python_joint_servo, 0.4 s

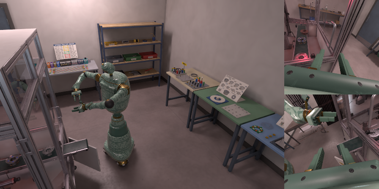R joints 31 87 -44 126 -50 30 -65, 402 -227 1128, 41 82 -40, 85 -50 -16, 44. L joints 95 25 -114 106 -2 -36 -64, 531 -66 1127, 61 -74 -28, -77 -64 1, 40. Torso joints 420. Base. Camera 1144 1551 2198, -63 -60 -49, -69 72 0
right.servo_j([0.537, 1.512, -0.764, 2.196, -0.874, 0.522, -1.134])
right.gripper.move(0.044)
left.servo_j([1.666, 0.430, -1.982, 1.854, -0.029, -0.623, -1.117])
left.gripper.move(0.040)
torso.move(0.420)
base.move(0.000, 0.000, 0.000)

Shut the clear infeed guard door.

right.servo_j([0.538, 1.513, -0.764, 2.196, -0.875, 0.523, -1.132])
left.servo_j([1.666, 0.433, -1.982, 1.857, -0.030, -0.622, -1.117])
